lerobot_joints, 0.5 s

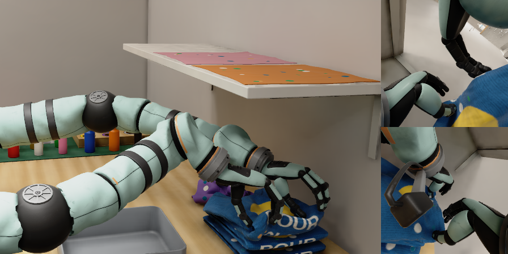R joints 116 13 -54 47 55 -92 89, 780 72 866, 29 -3 -96, 95 -9 29, 29, tips 13 19 104, 18 60 105, 4 60 105. L joints 123 46 -109 48 -2 11 115, 877 115 870, 51 -31 -80, -69 42 -60, 28, tips 12 -19 104, 18 -60 105, 3 -60 105. Torso joints 50. Base. Camera 669 -803 1232, -2 97 -23, 100 3 3
{"right_j1.pos": 116.2, "right_j2.pos": 13.0, "right_j3.pos": -53.7, "right_j4.pos": 46.9, "right_j5.pos": 54.8, "right_j6.pos": -91.6, "right_j7.pos": 88.5, "right_grip.pos": 36, "right_thumb_x.pos": 13.0, "right_thumb_y.pos": 18.8, "right_thumb_z.pos": 104.3, "right_index_x.pos": 17.7, "right_index_y.pos": 59.7, "right_index_z.pos": 105.5, "right_middle_x.pos": 3.6, "right_middle_y.pos": 60.3, "right_middle_z.pos": 105.5, "left_j1.pos": 123.4, "left_j2.pos": 45.9, "left_j3.pos": -109.2, "left_j4.pos": 48.3, "left_j5.pos": -2.0, "left_j6.pos": 10.8, "left_j7.pos": 114.5, "left_grip.pos": 35, "left_thumb_x.pos": 12.4, "left_thumb_y.pos": -18.9, "left_thumb_z.pos": 104.2, "left_index_x.pos": 17.5, "left_index_y.pos": -59.9, "left_index_z.pos": 105.1, "left_middle_x.pos": 3.4, "left_middle_y.pos": -59.7, "left_middle_z.pos": 104.9, "t1.pos": 50.5, "forward.pos": 0.0, "left.pos": 0.0, "turn_left.pos": 0.0}

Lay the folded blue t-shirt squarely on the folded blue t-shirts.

{"right_j1.pos": 113.3, "right_j2.pos": 19.7, "right_j3.pos": -53.2, "right_j4.pos": 60.8, "right_j5.pos": 53.4, "right_j6.pos": -93.1, "right_j7.pos": 89.2, "right_grip.pos": 35, "right_thumb_x.pos": 13.0, "right_thumb_y.pos": 18.8, "right_thumb_z.pos": 104.3, "right_index_x.pos": 17.8, "right_index_y.pos": 60.4, "right_index_z.pos": 105.5, "right_middle_x.pos": 3.6, "right_middle_y.pos": 60.7, "right_middle_z.pos": 105.2, "left_j1.pos": 124.5, "left_j2.pos": 49.6, "left_j3.pos": -106.2, "left_j4.pos": 55.9, "left_j5.pos": 0.0, "left_j6.pos": 2.6, "left_j7.pos": 115.0, "left_grip.pos": 35, "left_thumb_x.pos": 12.4, "left_thumb_y.pos": -19.1, "left_thumb_z.pos": 104.2, "left_index_x.pos": 17.6, "left_index_y.pos": -60.2, "left_index_z.pos": 105.0, "left_middle_x.pos": 3.2, "left_middle_y.pos": -60.1, "left_middle_z.pos": 104.9, "t1.pos": 50.5, "forward.pos": 0.0, "left.pos": 0.0, "turn_left.pos": 0.0}
